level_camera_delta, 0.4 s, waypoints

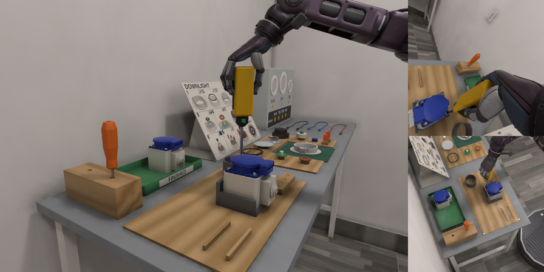R 86 30 578, 1 100 3, -100 1 -1, 37, tips 12 14 104, 17 63 105, 3 64 105, -10 65 102, -23 60 92. Base. Camera 283, 0 23 97, 100 0 0

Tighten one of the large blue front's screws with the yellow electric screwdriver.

R501506501500500499485t501521495i500489498m500493499r501497499l500500500 B500500500
